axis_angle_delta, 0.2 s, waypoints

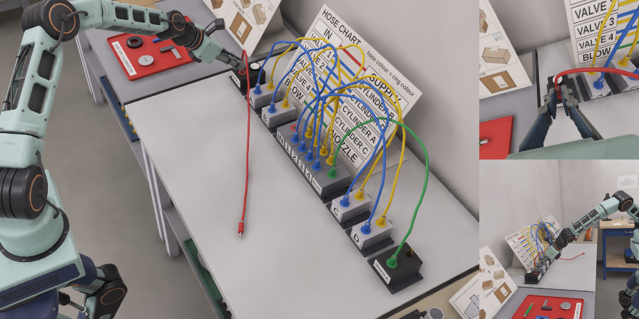R 703 374 95, 71 1 -70, 1 -100 -1, 12. Base. Camera 149 -757 1121, 29 58 -76, 90 -44 0

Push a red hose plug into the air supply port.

position: 0.0 0.0 -1.0; rotation: -0.06 -0.99 -0.16 0.3; gripper: 0.0
base: 0.0 0.0 0.0
